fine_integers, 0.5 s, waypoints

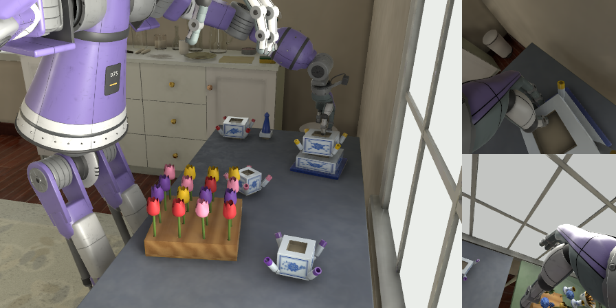R 486 -249 526, 0 0 -100, 100 0 0, 96, tips 15 -12 123, 21 106 124, 4 106 125, -13 107 122. L 420 572 107, 6 -37 -93, 1 -93 37, 16, tips 16 -30 124, 24 -61 125, 4 -61 125, -10 -43 56. Base. Camera 763 -784 622, -42 82 -40, 89 46 1
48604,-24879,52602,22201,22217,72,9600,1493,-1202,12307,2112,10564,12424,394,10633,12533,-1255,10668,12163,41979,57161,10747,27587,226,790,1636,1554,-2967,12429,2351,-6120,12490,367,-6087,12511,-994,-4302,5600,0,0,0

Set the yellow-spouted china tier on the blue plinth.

48576,-24927,52603,22201,22217,77,9600,1492,-1200,12307,2112,10562,12425,393,10631,12533,-1256,10666,12164,42183,57022,10499,27964,341,116,179,1800,-6186,11123,2136,-4637,11930,511,-4387,11647,-993,-4310,5602,3,-3,0
